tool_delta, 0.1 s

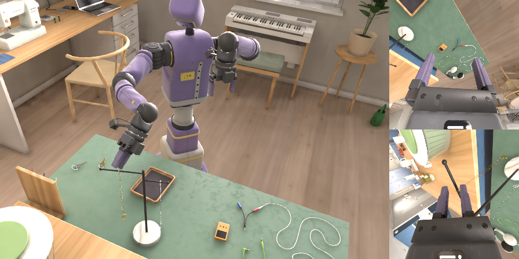R -187 697 675, -45 68 -58, 37 73 57, 20. L 130 584 941, 0 100 0, 93 0 38, 68. Camera 1819, 4 63 78, 100 -6 0

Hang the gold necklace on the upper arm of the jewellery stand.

R500501500503502493500 L500500500
